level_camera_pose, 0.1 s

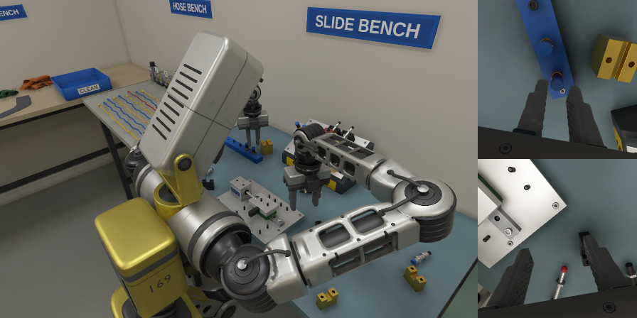R 146 565 611, 0 100 0, 98 0 22, 55. L 20 581 987, 0 100 0, 99 0 16, 22. Base. Camera 659, -3 55 83, 100 6 0
R537641403500600500598500522055 L505645497500600500599500516022 B500500500

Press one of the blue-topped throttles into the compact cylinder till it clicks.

R546643396500600500599500512055
